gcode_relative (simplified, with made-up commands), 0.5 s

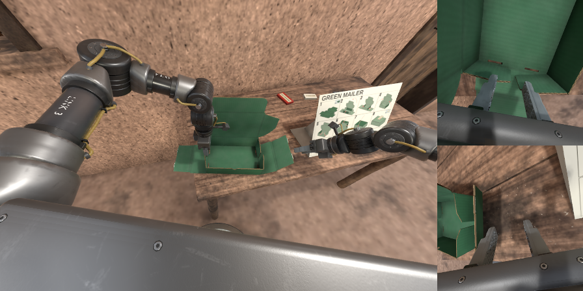R 531 -306 90, 27 53 -81, 31 -84 -45, 44. L 488 118 84, 1 1 -100, -99 -10 -1, 43. Base. Head 8 55. Camera 118 9 648, 57 8 -82, 14 -99 0

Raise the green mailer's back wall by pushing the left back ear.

T1 G91 G1 X-2.5 Y44.2 Z-6.3 A0.4 B0.4 C-1.1 S44.3
T2 G91 G1 X0.0 Y0.0 Z0.0 A0.0 B0.0 C0.0 S44.5
